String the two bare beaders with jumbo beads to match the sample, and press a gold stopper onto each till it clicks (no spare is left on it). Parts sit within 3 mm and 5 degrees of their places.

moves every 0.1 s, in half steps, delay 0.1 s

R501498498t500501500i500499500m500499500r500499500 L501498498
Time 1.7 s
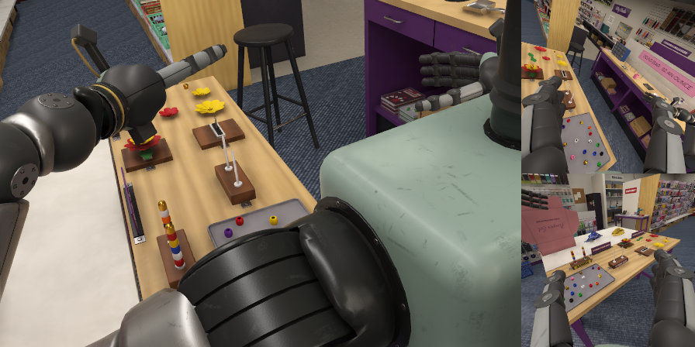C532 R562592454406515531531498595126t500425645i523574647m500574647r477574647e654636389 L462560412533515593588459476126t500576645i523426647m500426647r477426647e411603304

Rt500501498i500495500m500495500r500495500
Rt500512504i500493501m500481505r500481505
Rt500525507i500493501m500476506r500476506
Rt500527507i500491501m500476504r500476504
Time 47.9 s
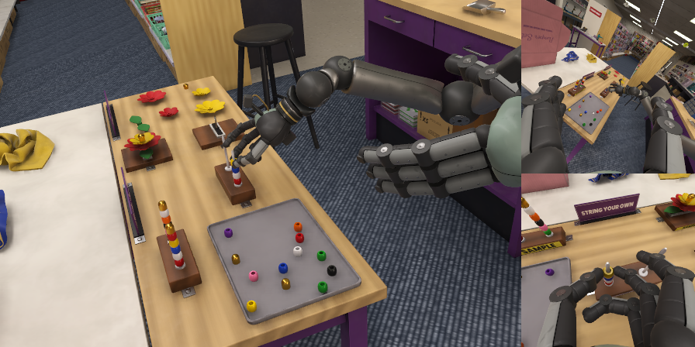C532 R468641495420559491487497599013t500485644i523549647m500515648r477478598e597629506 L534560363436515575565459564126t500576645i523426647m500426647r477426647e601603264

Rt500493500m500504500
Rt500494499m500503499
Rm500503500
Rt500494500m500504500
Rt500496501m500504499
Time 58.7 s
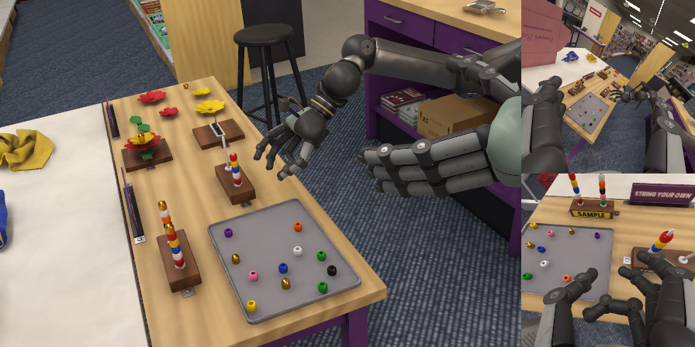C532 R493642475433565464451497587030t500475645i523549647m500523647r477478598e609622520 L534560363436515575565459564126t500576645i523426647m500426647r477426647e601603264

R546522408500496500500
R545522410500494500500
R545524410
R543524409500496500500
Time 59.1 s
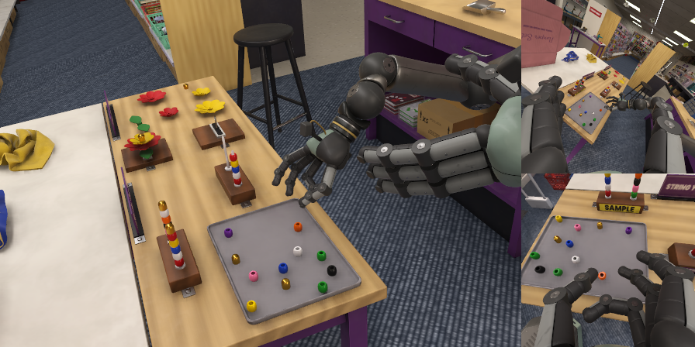C532 R503647455434565462448496585030t500475645i523549647m500523647r477478598e611629516 L534560363436515575565459564126t500576645i523426647m500426647r477426647e601603264

R539522413500496500500
R536518421500496500500
R531516440
R522510461
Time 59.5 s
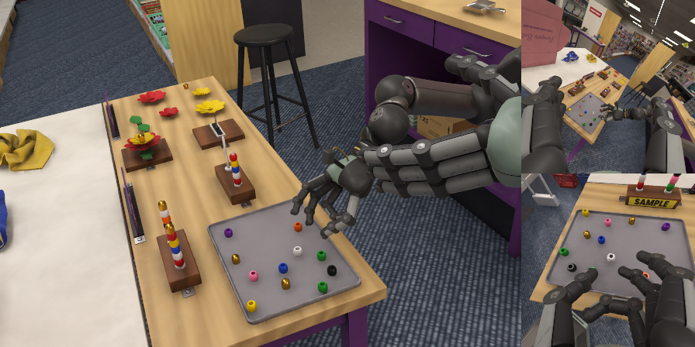C532 R510652437435565461446496584030t500475645i523549647m500523647r477478598e611635510 L534560363436515575565459564126t500576645i523426647m500426647r477426647e601603264

R511504480
R504500495
hold
hold
hold
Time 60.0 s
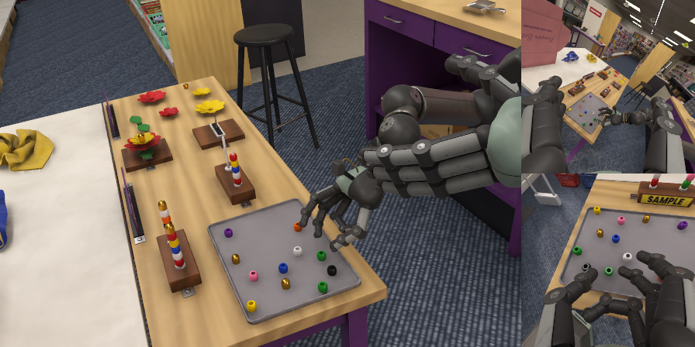C532 R512653434435565461446496584030t500475645i523549647m500523647r477478598e611636508 L534560363436515575565459564126t500576645i523426647m500426647r477426647e601603264

R497506497
R491516495
R492524494
R495526496
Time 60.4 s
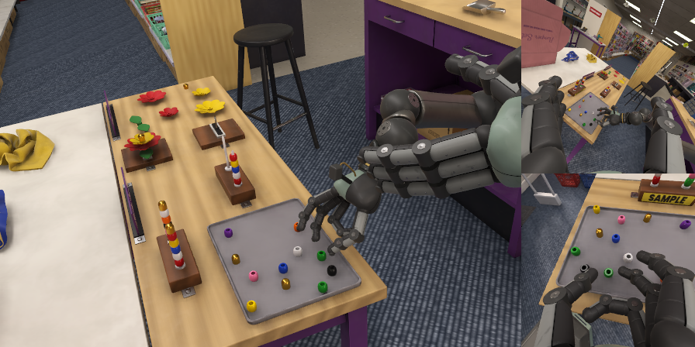C532 R510656433435565461446496584030t500475645i523549647m500523647r477478598e612637507 L534560363436515575565459564126t500576645i523426647m500426647r477426647e601603264

R498524499
R500518500
R503510500
hold
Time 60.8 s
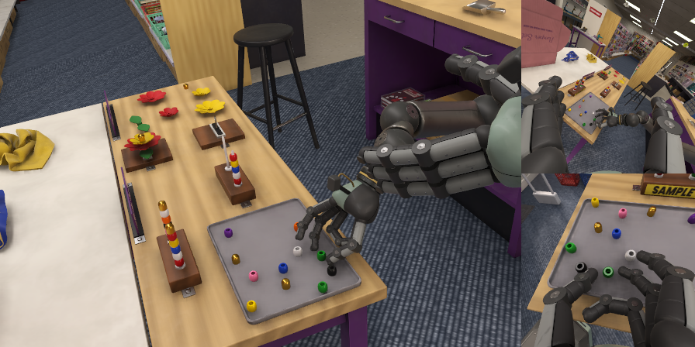C532 R510661433435565461446496584030t500475645i523549647m500523647r477478598e614639506 L534560363436515575565459564126t500576645i523426647m500426647r477426647e601603264

R502498501
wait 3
Rt500507500m500497501
hold
Rt500507500m500497501
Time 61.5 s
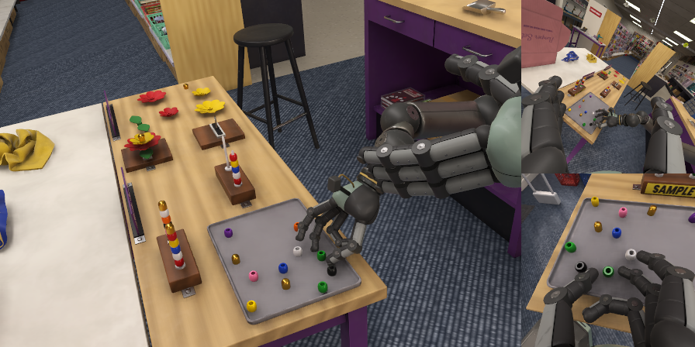C532 R510661433435565461446496584025t500479645i523549647m500521648r477478598e614639506 L534560363436515575565459564126t500576645i523426647m500426647r477426647e601603264

Rm500496500
Rt500503500m500495500
Rm500495500
Rt500501500m500495500
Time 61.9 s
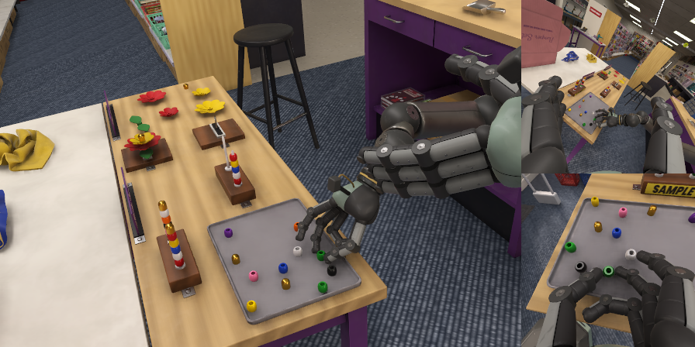C532 R510661433435565461446496584016t500483645i523549647m500517648r477478598e614639506 L534560363436515575565459564126t500576645i523426647m500426647r477426647e601603264

Rm500494499
Rm500494499
Rt500501500m500494498
Rt500502500
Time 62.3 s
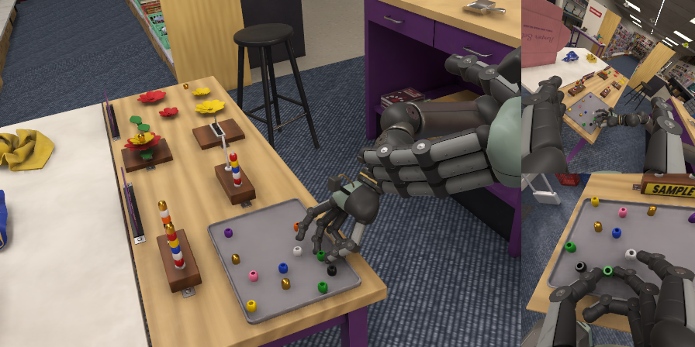C532 R510661433435565461446496584014t500483645i523549647m500514648r477478598e614639506 L534560363436515575565459564126t500576645i523426647m500426647r477426647e601603264

Rt500503500
R503496500t500505499
R502480501t500506498
R499462504
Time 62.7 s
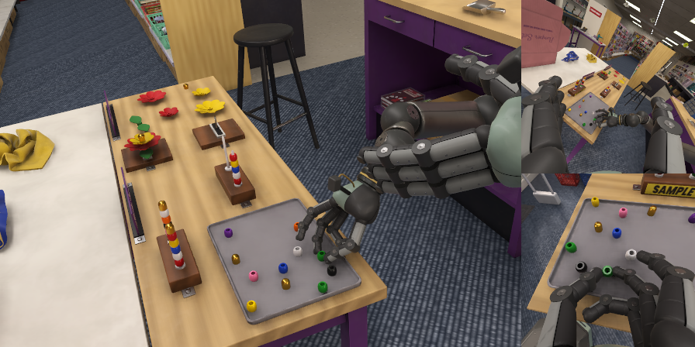C532 R510659433435565461446496584013t500483646i523549647m500514648r477478598e613639506 L534560363436515575565459564126t500576645i523426647m500426647r477426647e601603264

R492450522
R483444543
R473448565500502500500
R467456582500506500500e485458534
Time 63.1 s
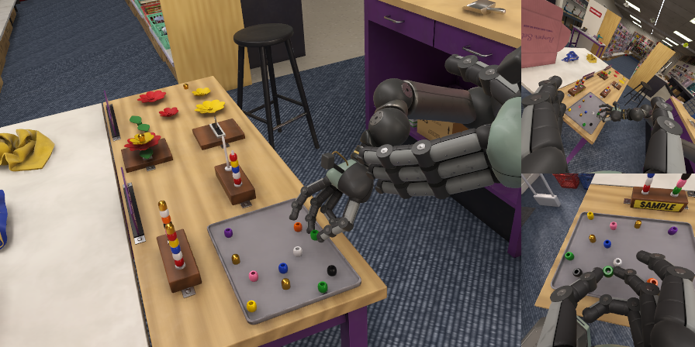C532 R506648441434565461447496584013t500484645i523549647m500515648r477478598e608633510 L534560362436515575565459564126t500576645i523426647m500426647r477426647e601603264

R464464589500506500500
R461466592500506500500
R460466594500508500500
R460468591500508500500
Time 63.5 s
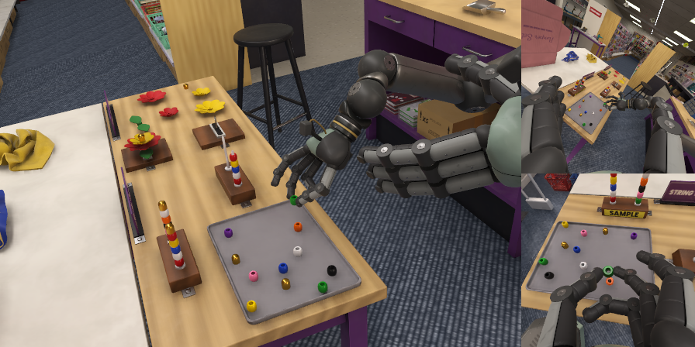C532 R498641461433565465451497587013t500484645i523549647m500515648r477478598e606625517 L534560363436515575565459564126t500576645i523426647m500426647r477426647e601603264

R458468590500508500500
R454468592500510500500
R452470587500510500500
R449472585502508501500
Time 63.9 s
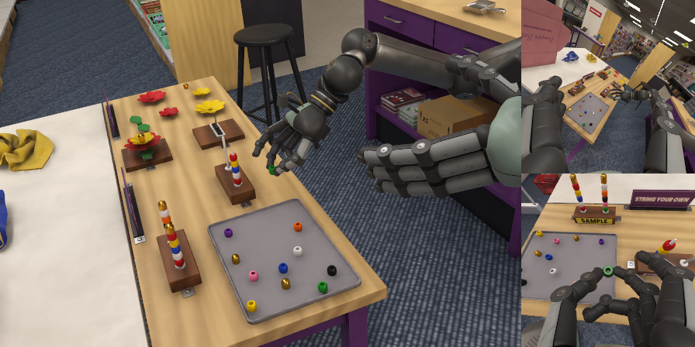C532 R488634480431565469457497590013t500484645i523549647m500515648r477478598e603618520 L534560363436515575565459564126t500576645i523426647m500426647r477426647e601603264

R445472584502508501500
R440472583501508498500
R437474578501508498500
R435474576502508501500
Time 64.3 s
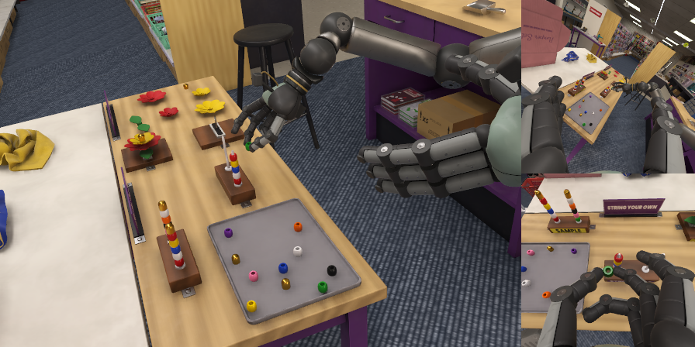C532 R474629498430565473461497592013t500484645i523549647m500515648r477478598e594609519 L534560363436515575565459564126t500576645i523426647m500426647r477426647e601603264

R436478572502508501500
R438480563502506501500
R452484546502504501500
R470490530500504500500
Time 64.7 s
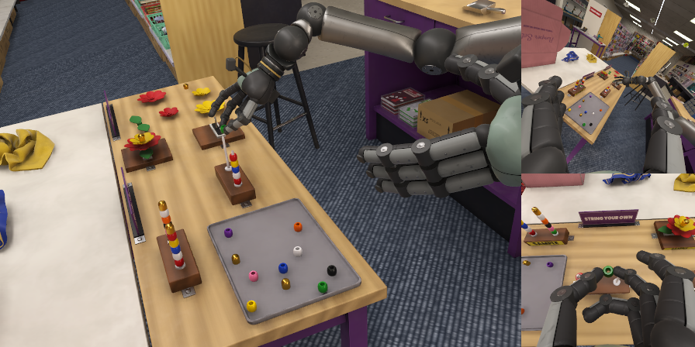C532 R461625511428565475465497593013t500484645i523549647m500515648r477478598e583598515 L534560363436515575565459564126t500576645i523426647m500426647r477426647e601603264

R486494514
R497496503
hold
hold
hold
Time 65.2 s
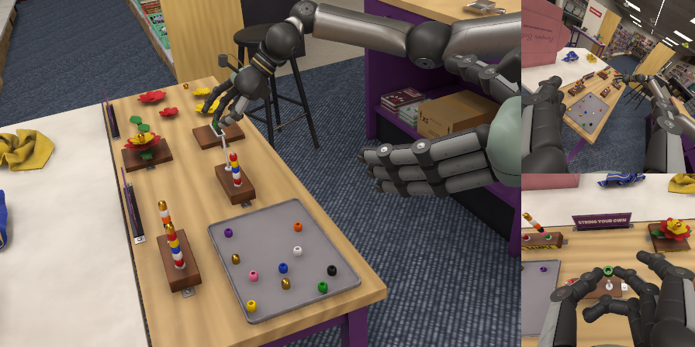C532 R459624513428565476466497594013t500484645i523549647m500515648r477478598e581596514 L534560363436515575565459564126t500576645i523426647m500426647r477426647e601603264

hold
hold
R503500497
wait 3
R510510503
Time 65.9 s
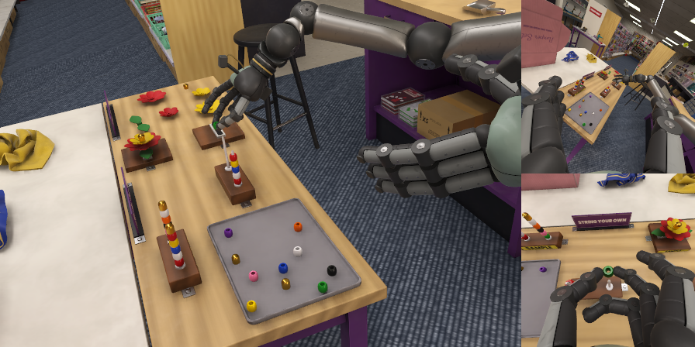C532 R459625513428565476466497594013t500484645i523549647m500515648r477478598e581596514 L534560363436515575565459564126t500576645i523426647m500426647r477426647e601603264

R516522505
R515528504
R509526502
R503524500
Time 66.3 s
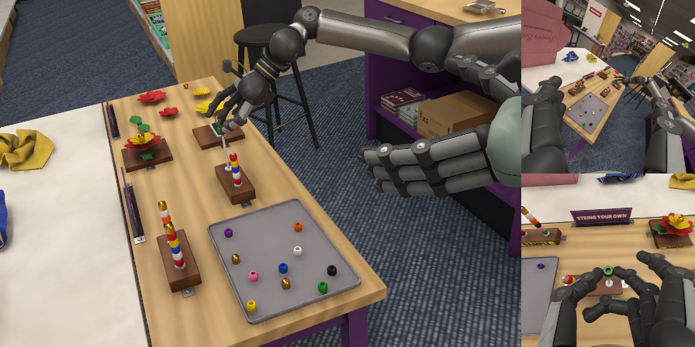C532 R461629514428565476466497594013t500484645i523549647m500515648r477478598e584600515 L534560363436515575565459564126t500576645i523426647m500426647r477426647e601603264

R503526500
R504542498
R503556500
R503566500
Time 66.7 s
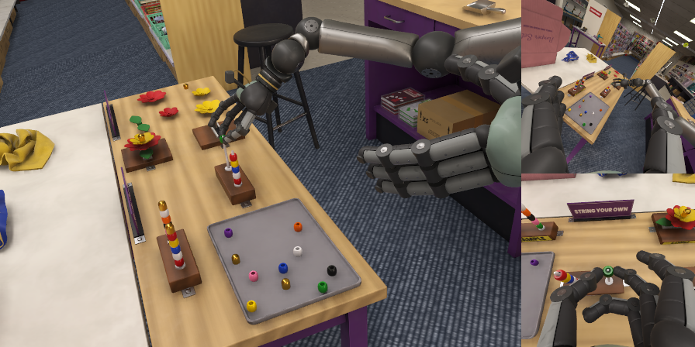C532 R461638514428565476466497594013t500484645i523549647m500515648r477478598e585604514 L534560363436515575565459564126t500576645i523426647m500426647r477426647e601603264

R501566498
R501554498
R503538500
R503516500
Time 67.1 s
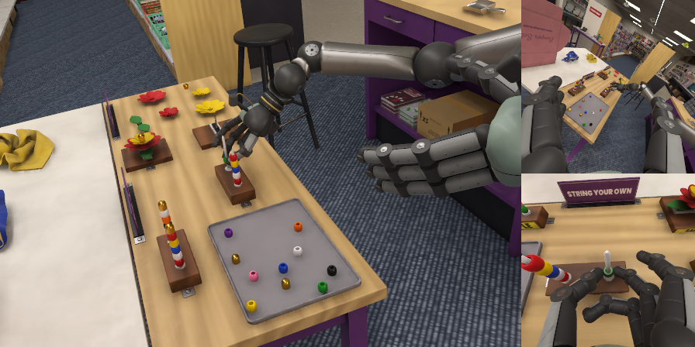C532 R461651514428565476466497594013t500484645i523549647m500515648r477478598e585608512 L534560363436515575565459564126t500576645i523426647m500426647r477426647e601603264

hold
hold
hold
Rt500494500m500503500
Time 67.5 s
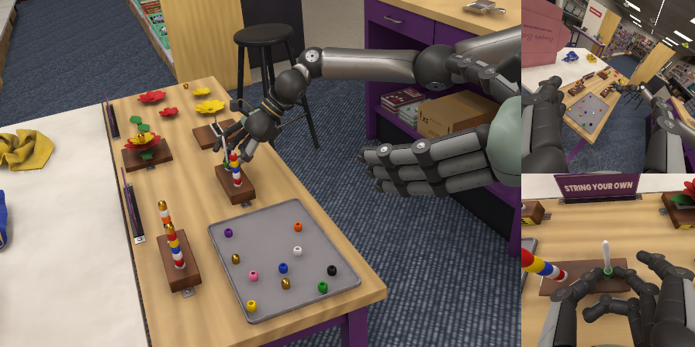C532 R461652514428565476466497594013t500484645i523549647m500515648r477478598e585608512 L534560363436515575565459564126t500576645i523426647m500426647r477426647e601603264

Rt500496499
Rt500496498m500503499
Rt500494499m500503499
Rt500494500m500503499
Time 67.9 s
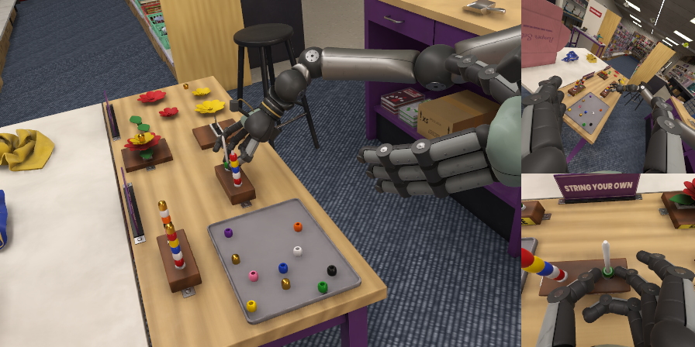C532 R461652514428565476466497594019t500480644i523549647m500517648r477478598e585608512 L534560363436515575565459564126t500576645i523426647m500426647r477426647e601603264

Rm500504500
Rt500498501m500504500
hold
hold
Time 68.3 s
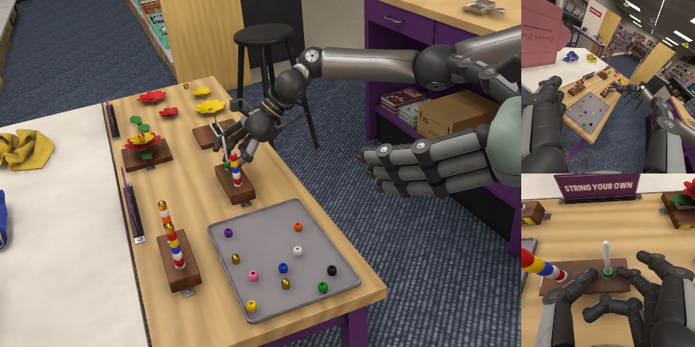C532 R461652514428565476466497594028t500476644i523549647m500521647r477478598e585608512 L534560363436515575565459564126t500576645i523426647m500426647r477426647e601603264

R520496504
R539492506
R561492495500498500500e558522537
R574492475499494502500e572530538
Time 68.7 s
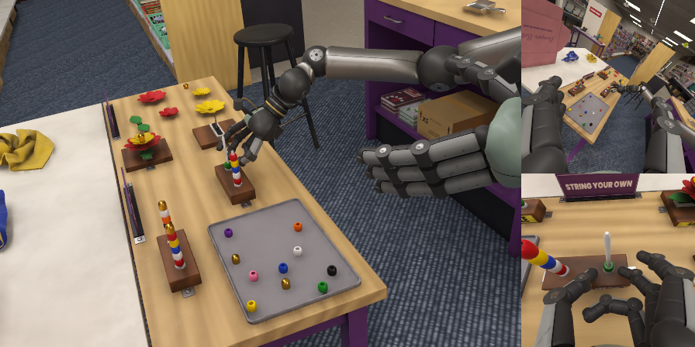C532 R466651515428565476466497594029t500476645i523549647m500522647r477478598e593612517 L534560363436515575565459564126t500576645i523426647m500426647r477426647e601603264

R579496453499490502500e571534530
R573500436499486502500
R558502419497482503500
R544502407496478502500
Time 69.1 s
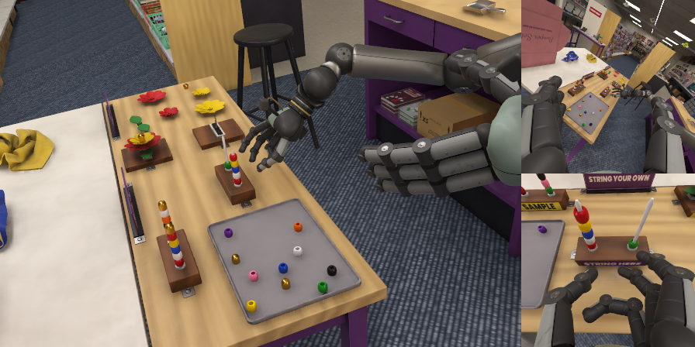C532 R482651503429564470459496591029t500476645i523549647m500522647r477478598e607619522 L534560363436515575565459564126t500576645i523426647m500426647r477426647e601603264

R528500405496476502500
R515500399497476503500
R505502396497476503500
R496500397497474503500
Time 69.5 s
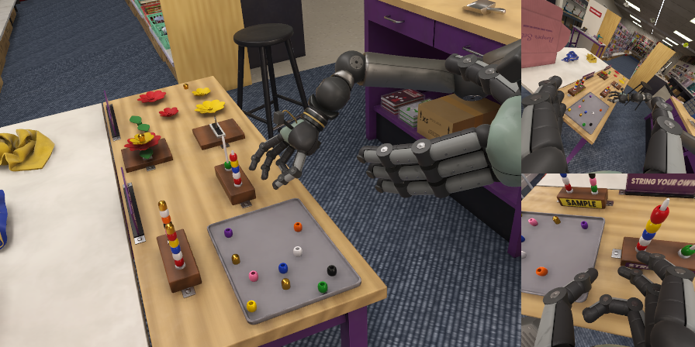C532 R487652482434562458444497583029t500476645i523549647m500522647r477478598e606623518 L534560363436515575565459564126t500576645i523426647m500426647r477426647e601603264

R489500399496474502500
R484500399496476502500
R484500402497476503500
R484500402497476503500
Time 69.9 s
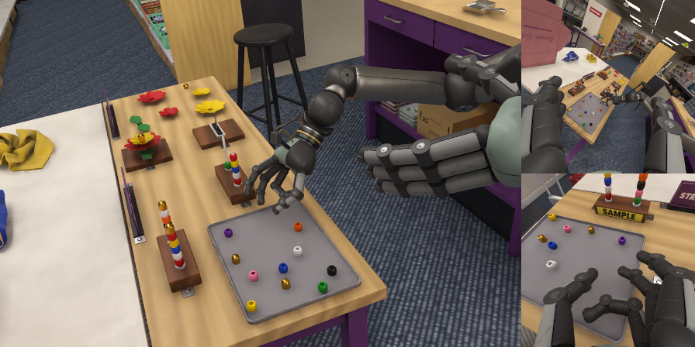C532 R484652460442560445430498571029t500476645i523549647m500522647r477478598e596624510 L534560363436515575565459564126t500576645i523426647m500426647r477426647e601603264

R484500402497478503500
R484502402497480503500
R484502405497484503500
R485500413499486502500e458490456
